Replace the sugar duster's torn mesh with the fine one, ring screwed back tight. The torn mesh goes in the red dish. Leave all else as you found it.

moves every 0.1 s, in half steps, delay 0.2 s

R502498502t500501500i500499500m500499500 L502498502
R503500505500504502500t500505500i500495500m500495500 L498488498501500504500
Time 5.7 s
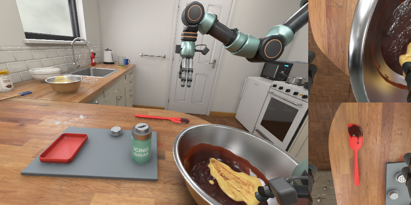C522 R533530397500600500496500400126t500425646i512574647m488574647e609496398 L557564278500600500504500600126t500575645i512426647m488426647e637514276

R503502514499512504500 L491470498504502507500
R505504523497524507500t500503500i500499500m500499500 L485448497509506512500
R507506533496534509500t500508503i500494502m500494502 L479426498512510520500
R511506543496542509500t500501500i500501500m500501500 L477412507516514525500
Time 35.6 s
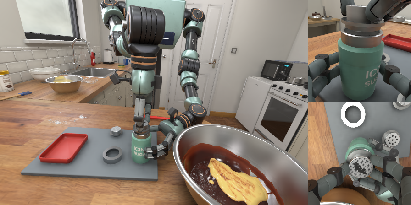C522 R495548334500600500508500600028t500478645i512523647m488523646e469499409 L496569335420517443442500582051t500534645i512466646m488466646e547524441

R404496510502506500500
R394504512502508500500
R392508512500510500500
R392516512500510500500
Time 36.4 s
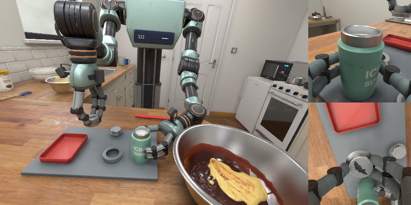C522 R456548337501600500518500598028t500478645i512523647m488523646e446513413 L496569335420517443442500582051t500534645i512466646m488466646e547524441

R434572508500508500500
R460574506
R485566505
R497546505
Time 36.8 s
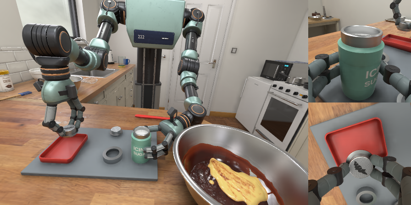C522 R438561339500600500525499597028t500478645i512523647m488523646e434517417 L496569335420517443442500582051t500534645i512466646m488466646e547524441

R501528504
hold
R501502504
R500498502498502500500
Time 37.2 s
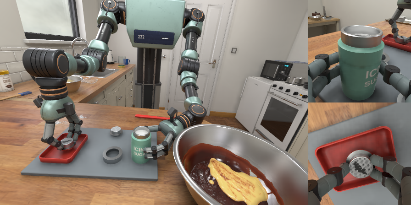C522 R436572339500600501525499597028t500478645i512523647m488523646e433519419 L496569335420517443442500582051t500534645i512466646m488466646e547524441

hold
hold
R503496504
hold
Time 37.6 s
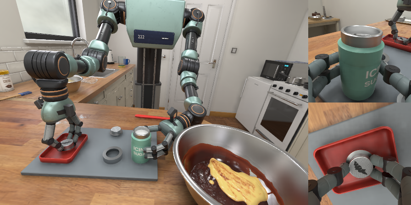C522 R436573339500600500526500597028t500478645i512523647m488523646e433519419 L496569335420517443442500582051t500534645i512466646m488466646e547524441

Rt500506498i500495499m500496499
Rt500501500i500499500m500499500
Rt500498500i500502500m500502500
Rt500497500i500503500m500503500
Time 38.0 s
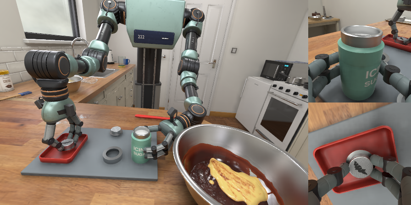C522 R436573339500600500526500597028t500477645i512523647m488523646e433519419 L496569335420517443442500582051t500534645i512466646m488466646e547524441

Rt500497500i500503500m500504500
hold
Rt500498500m500501500
hold
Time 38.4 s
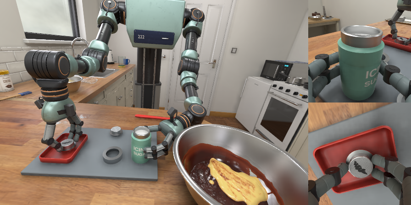C522 R436573339500600500526500597035t500474646i512526647m488526647e433519419 L496569335420517443442500582051t500534645i512466646m488466646e547524441

R500490502t500494500i500505500m500504500
R501476504
R510468510m500504500
R525472521
R544482534
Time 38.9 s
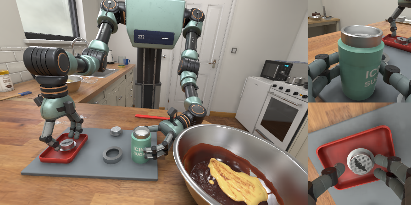C522 R436570339500600500526500597045t500468646i512531647m488530647e433519419 L496569335420517443442500582051t500534645i512466646m488466646e547524441

R563488548
R578492559
R585494564
R583496562
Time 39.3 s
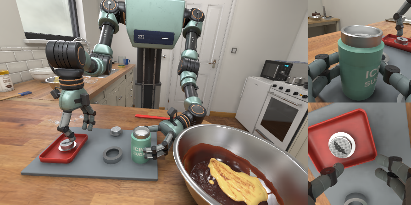C522 R444567345500600500526500597047t500467646i512532647m488531647e437524424 L496569335420517443442500582051t500534645i512466646m488466646e547524441

R578498559502502500500
R566498552
R549498537
R529498522
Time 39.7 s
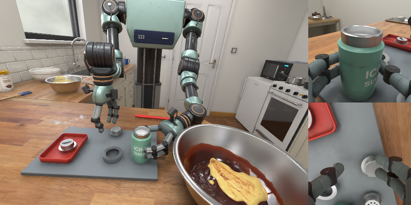C522 R462566358500600500527500596047t500467646i512532647m488531647e451530434 L496569335420517443442500582051t500534645i512466646m488466646e547524441

R510500510
hold
hold
hold
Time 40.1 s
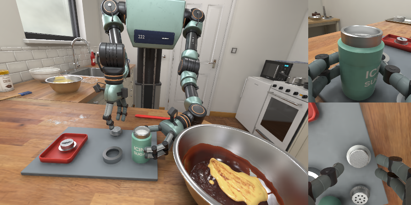C522 R469566363500600500527500596047t500467646i512532647m488531647e457531439 L496569335420517443442500582051t500534645i512466646m488466646e547524441

hold
hold
R500498502
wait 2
R500516500
R500532500t500504500i500495500m500496500
R500536502t500512500i500487500m500488500
